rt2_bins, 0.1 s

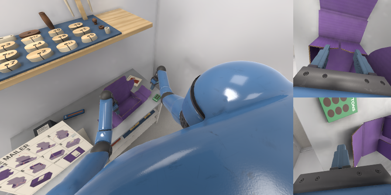R 562 -430 896, 7 33 -94, -21 93 31, 0. L 526 -21 925, 2 1 -100, 98 22 2, 64. Base. Head -34 57. Camera 84 -40 1675, 45 -30 -84, -56 -83 0

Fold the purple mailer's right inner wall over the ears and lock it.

0 128 135 120 128 128 128 255 128 128 128 128 128 128 80 128 128 128 128 128
